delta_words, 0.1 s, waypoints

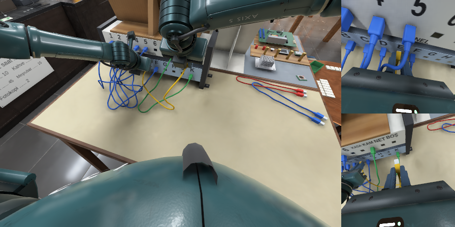R 53 271 416, 20 80 56, 94 0 -34, 13. L -107 388 564, 24 69 68, 94 0 -33, 13. Base. Head 8 52. Camera 461, 0 79 62, 100 0 0

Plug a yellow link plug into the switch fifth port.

R down 1 away 1 tipaway 0 close 13 L right 4 down 1 away 11 tipaway 0 close 13 B500500500 E499498
